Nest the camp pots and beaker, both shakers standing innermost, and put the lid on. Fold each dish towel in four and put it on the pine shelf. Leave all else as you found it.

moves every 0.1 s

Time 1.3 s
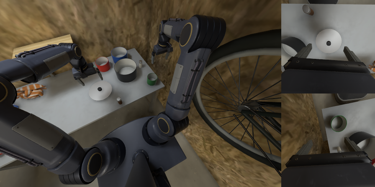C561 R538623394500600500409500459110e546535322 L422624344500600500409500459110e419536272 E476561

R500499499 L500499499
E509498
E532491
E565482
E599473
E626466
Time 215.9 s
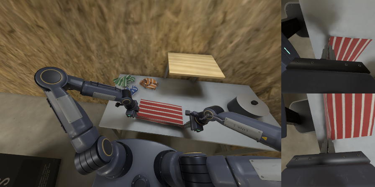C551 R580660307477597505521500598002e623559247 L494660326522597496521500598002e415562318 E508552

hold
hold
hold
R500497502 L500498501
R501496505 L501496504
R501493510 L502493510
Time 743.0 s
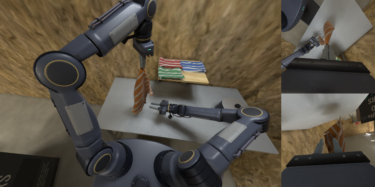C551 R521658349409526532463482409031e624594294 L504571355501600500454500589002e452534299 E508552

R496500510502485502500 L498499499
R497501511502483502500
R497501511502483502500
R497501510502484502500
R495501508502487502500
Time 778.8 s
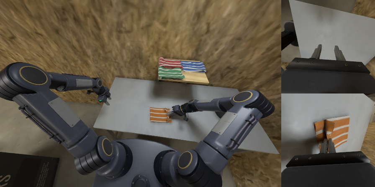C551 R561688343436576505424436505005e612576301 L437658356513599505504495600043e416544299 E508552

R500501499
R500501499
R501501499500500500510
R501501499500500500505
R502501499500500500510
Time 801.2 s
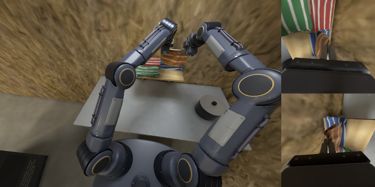C551 R575580409496576565490564424004e583544293 L544579413520576562510436576006e484555319 E508552

R500500507 L500501507
L499499502
R499499500
R499499499
hold
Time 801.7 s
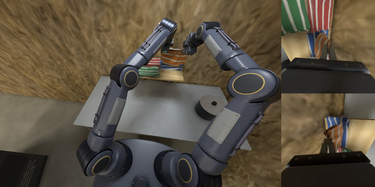C551 R575580412496576565490564424004e582545296 L545580416520576562510436576006e486558320 E508552

hold
hold
hold
hold
hold
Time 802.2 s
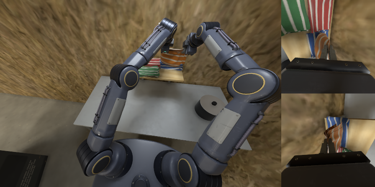C551 R575580412496576565490564424004e582545296 L545580416520576562510436576006e486558320 E508552

hold
hold
hold
hold
hold
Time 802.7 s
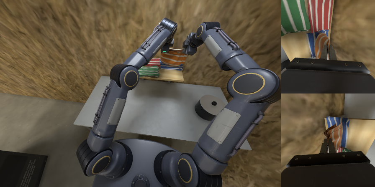C551 R575580412496576565490564424004e582545296 L545580416520576562510436576006e486558320 E508552

R499500499 L499500499
R499501500 L499502499
R499503500 L499503500
R499504500 L499504500
R500504500 L499505500
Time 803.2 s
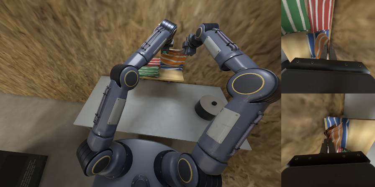C551 R575582412496576565490564424004e582546296 L545581416520576562510436576006e486558320 E508552

R500504500 L499506500
R499505500 L498505501
R499505501 L499505500
R499505500 L499505499
R499505499 L499505499
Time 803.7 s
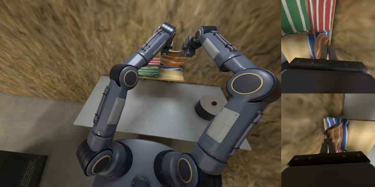C551 R575585413496576565490564424004e583546296 L545585417520576562510436576006e485558321 E508552

R499505498 L498505498
R499504497 L498504497500500499500
R498503495499500500500 L498503495
R498502493 L498503493499500500500
R498502493 L498502493
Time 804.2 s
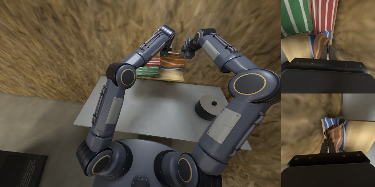C551 R575587411496577564490563423004e583546295 L545587415520577561510436577006e483556320 E508552

R498501493 L499502493
R498501494499500500500 L499502493499500500500
R498502493 L498502492
R498502493 L498501493
R498501493 L498502493
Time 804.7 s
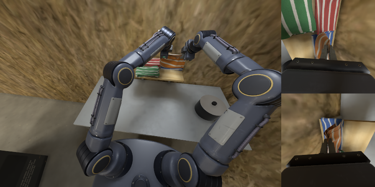C551 R575588408496577563490563423004e584544293 L544588413520577560510437577006e481553318 E508552

R498501493499500500500 L498502493499500500500
R499502494 L498502493
R498503493 L498502493499500500500
R498503493 L498503493
R499502493500500500500 L498503493
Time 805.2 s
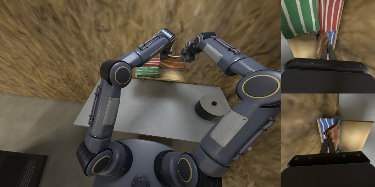C551 R574590405496578562490562422004e584543291 L544590410520578559510438578006e479551317 E508552

R499502494499500500500 L498503494499500500500
R498503495 L498503495
R498503495 L498503494
R498503494 L498503494
R499502493500500500500 L498502494
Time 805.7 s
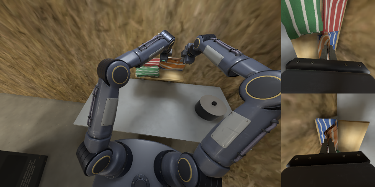C551 R574592403496579562490561421004e585542289 L544592407520579559510439579006e478549316 E508552

R499503494 L498503494
R499503495499500500500 L498503494499500500500
R498503494 L498503494
R498503494 L498503494
R498503494 L498503494
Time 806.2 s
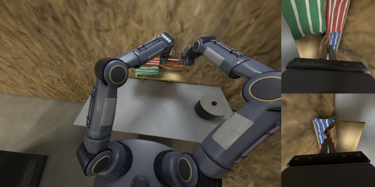C551 R574594401496579561490560421004e585541287 L543594405520579558510440579006e477548315 E508552

R499503494 L498503494
R499503494 L498504494499500500500
R498503495499500500500 L498503494
R498503495 L499503494
R498503495 L499503495
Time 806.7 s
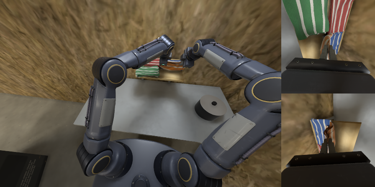C551 R574596398496580560490559420004e585540286 L543596402520580557510441580006e476546313 E508552

R499503494 L498504495
R498504494 L498504494
R498504495 L499504495499500500500
R499503496 L499504495
R499504496 L499504496
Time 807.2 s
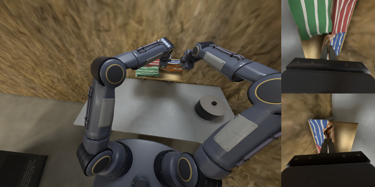C551 R573598396496580560490559420004e586540284 L543599401520580556510441580006e475546313 E508552

R498504495499500500500 L498504495
R498504495 L498504495
R498504495 L499504495
R499504496 L499504496
R499504496 L499505496
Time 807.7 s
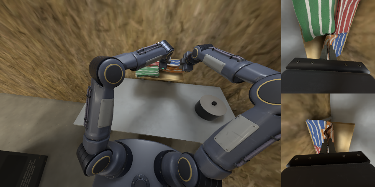C551 R573601395496581559490558419004e586539284 L543601399520580556510441580006e474545312 E508552

R499504496 L498505496499500500500
R499505496 L498504496
R499504496 L498504496
R498504496 L499504496
R498504496 L499504496
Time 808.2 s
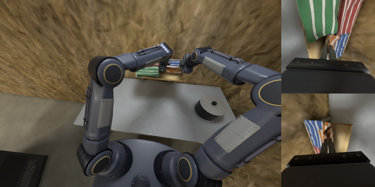C551 R573604393496581559490558419004e586539283 L542604397520581556510442581006e474544312 E508552

R499505496 L499505496
R499504496499500500500 L498505496
R499504496 L499504496
R498504496 L499504496
R499505496 L499505496
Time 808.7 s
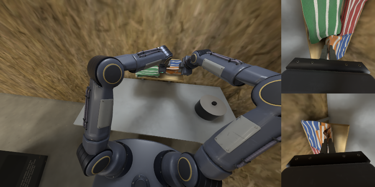C551 R573607392495581558490557419004e586539282 L542607396520581555510442581006e474544311 E508552

R499505496 L498505496
R499505496 L498504496
R499505496 L499505496
R499504497 L499505497
R499504497 L499505497
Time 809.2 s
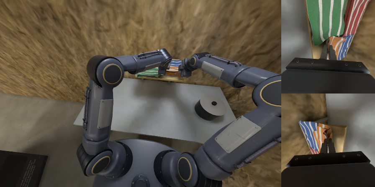C551 R573609391495581558490557419004e587539282 L542610395520581556510442581006e474543311 E508552

R499505497 L498505497
R499505497 L498505497
R499505497 L498505498
R498505498 L499504498
R499504498 L499504497
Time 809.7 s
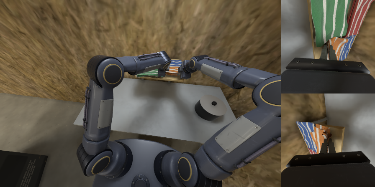C551 R573612390495581558490558419004e587539282 L542612394520581555510442581006e474543311 E508552

R499503498 L499503497
R499501498
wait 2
R499499499
hold
R499498499 L499498499
R499495499 L499496500
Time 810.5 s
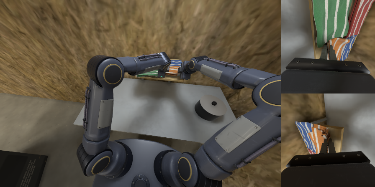C551 R572613389495581558490557419004e587539282 L542613393520581555510442581006e474543310 E508552

R499491500 L499491500499500500500
R499486501 L499486500
R499483502 L499483501
R500480503 L500481503
R500479504501500500500 L500480505
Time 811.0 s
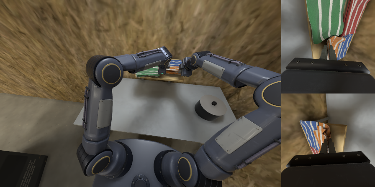C551 R572607390495581558490557419004e586538281 L542607394520581555510443581006e473543311 E508552

R501479506 L500479507501501500500
R500478508502500500500 L500478508
R500478510502500500500 L500478509502500500500
R500478511502500500500 L501478510
R501479511502500500500 L501479510502500500500
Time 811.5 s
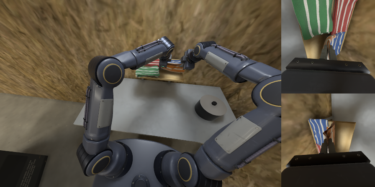C551 R573596395495580560490559420004e586539282 L543596399520580556511441580006e474544312 E508552

R501482512503500499500 L501482512503500500500
R501484513503500499500 L501483513504500499500
R501485514503500499500 L501485514503500499500
R502486515504500500500 L501487515503500499500
R501488515504501500500 L501488516504500500500
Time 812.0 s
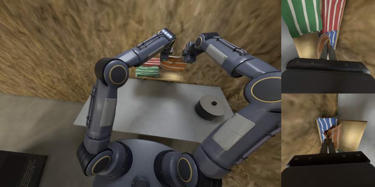C551 R574588402496577564490563423004e585540287 L544588406520578560510438578006e477548314 E508552

R501488515504501500500 L501488516504500500500
R501490515503500499500 L501491515503500499500
R501493514503500499500 L501494514503500499500
R501497513503500499500 L501497513503500499500
R501498512503500500500 L501498512503500500500
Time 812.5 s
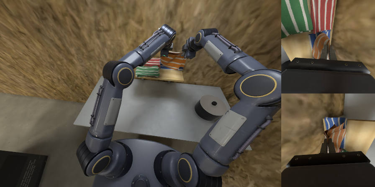C551 R575584410497574567490567426004e584543292 L545584414521574564510434574006e481553318 E508552

R501499512503500500500 L501499512503500500500
R501500512503500500500 L500500511
R500502509 L500501509502500499500
R499503506 L500502505
R499505502501500499500 L499504502
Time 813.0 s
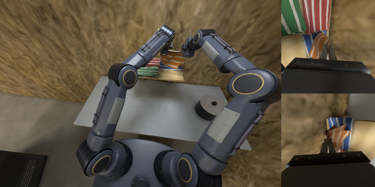C551 R576585416496572570490569428004e583546296 L545585420521572566510431572006e484557321 E508552

R499506500 L499504501
R499507500 L499505500
R500507500 L499505499
R500506500 L499503499
R499503499 L499501499
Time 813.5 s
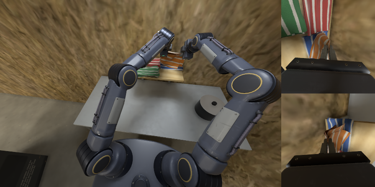C551 R576589417497571570491570429004e584547297 L545588421521572566510431572006e484558321 E508552

L499500499
hold
R499499499
hold
hold
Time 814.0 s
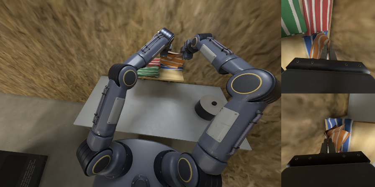C551 R576589417497571570491570429004e584547297 L546588421521572566510431572006e484558321 E508552

hold
hold
R499498499
R499496499 L498497499
R499494500501500500500 L499494499501499500500
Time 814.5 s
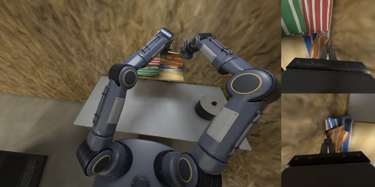C551 R576589417497571570491570429004e584547297 L545588421521572566510431572006e484558321 E508552

R499491500 L499492500
R499489501502500500500 L499491500502500500500
R499488501 L498491500
R499488501 L498490500502500500500
R499488501502500499500 L499489500
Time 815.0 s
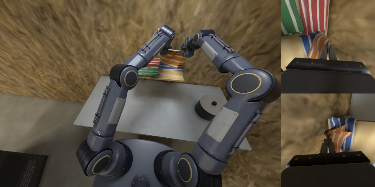C551 R576584418497570571490571430004e583547297 L545584422521570568509429570006e485558321 E508552

R499489501 L499490501502500499500
R499488501502500500500 L499490501502500499500
R499488501 L498490500
R499490501502500500500 L499491500502500500500
R499493500 L499494500
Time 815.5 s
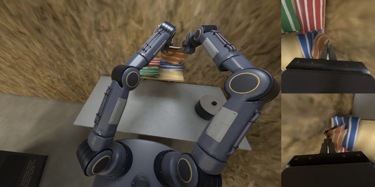C551 R576579419497568573491573432004e582547297 L546579423521568570509427568006e487559321 E508552

R500494499 L498495499
hold
hold
hold
hold
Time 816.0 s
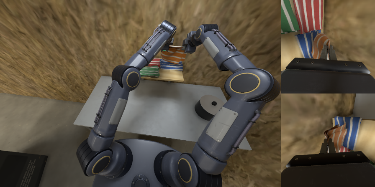C551 R576578419497568574491573432004e582547297 L546578423521568570509427568006e487559321 E508552

hold
hold
hold
hold
hold
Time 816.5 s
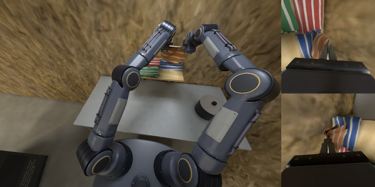C551 R576578419497568574491573432004e582547297 L546578423521568570509427568006e487559321 E508552

hold
L499500497
R500499498 L500500497
R502500497 L502500497
R504500496 L504500496
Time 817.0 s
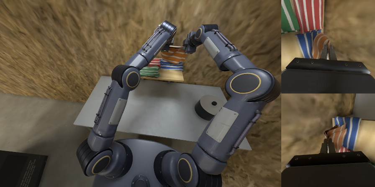C551 R577578419497568574491573432004e583547297 L546578422521568570509427568006e487559321 E508552

R505500496500500499500 L505501495
R505500496 L506500495
R505501495 L505501495
R504501495 L504501495
R503502495 L502502495
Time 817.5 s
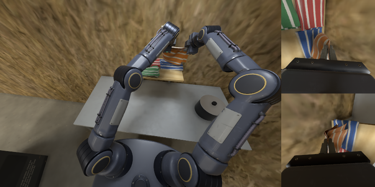C551 R580579417498568573491573432004e584546295 L549579421521568570509427568006e489560320 E508552

R501502495 L501503495
R499503495 L499504494
R498503495 L498504494
R498504493 L497503493
R498504492 L497503492499499500500
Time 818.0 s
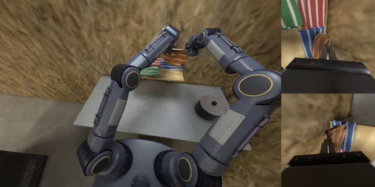C551 R580581415498568573491573432004e585545293 L550581419521568570509427568006e487556318 E508552

R497503491499500500500 L497503490
R496503490 L496504490499500500500
R496503491 L496504491
R496503493 L496504492
R496504497499500500500 L496503495499500500500
